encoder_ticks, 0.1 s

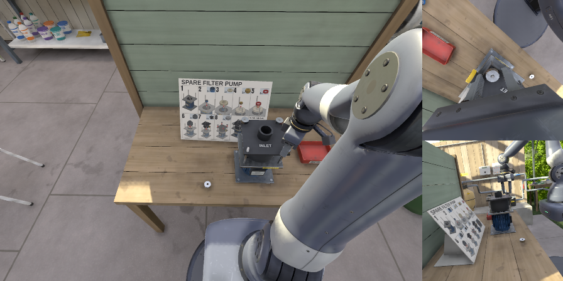R joints 16 17 107 1 56 109, 386 -89 256, -1 1 -100, -82 57 1, 44. Torso joints 503. Base. Camera 14 156 799, 59 2 -81, 4 -100 0
2225,2247,3267,2054,2686,3290,44,503,0,0,2048

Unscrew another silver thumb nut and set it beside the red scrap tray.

2224,2250,3269,2054,2680,3290,44,503,0,0,2048
